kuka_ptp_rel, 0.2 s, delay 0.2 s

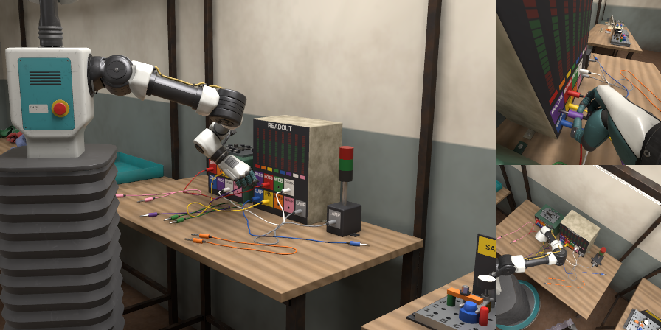R joints -22 74 99 -150 96 -9, 246 -598 945, 31 -44 -84, -82 -57 -1, 2, tips 17 34 107, 18 57 108, 6 46 63, -10 43 56, -22 42 51. Torso joints 457. Base. Camera -1679 -402 1435, 97 -9 -21, -10 -100 0

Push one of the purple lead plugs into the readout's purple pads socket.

PTP_REL {A1 0.77, A2 -0.49, A3 -0.46, A4 -0.46, A5 0.19, A6 -0.82}
GRIP(0.3)
SET_thumb({thumb_x 0.8, thumb_y 5.1, thumb_z -3.2})
SET_index({index_x 1.6, index_y -4.5, index_z -3.1})
